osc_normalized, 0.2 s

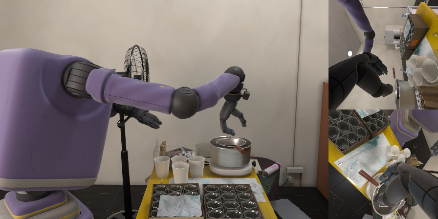R 638 -452 223, 56 -21 -80, -59 58 -56, 35, tips 17 15 106, 26 66 106, 7 66 106. L 479 -151 210, 61 -53 -58, 33 84 -42, 36, tips 17 -14 106, 26 -66 107, 7 -66 107. Camera -268 -1142 535, 61 76 -20, 77 -63 -4

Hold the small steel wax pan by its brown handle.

[-0.004, -0.001, -0.016, 0.000, 0.000, 0.000, 0.15, 0.000, 0.000, 0.000, 0.000, 0.000, 0.000, 0.000, 0.000, 0.000, 0.000, 0.000, 0.000, 0.000, 0.000, 0.000, 0.13, 0.000, 0.000, 0.000, 0.000, 0.000, 0.000, 0.000, 0.000, 0.000]
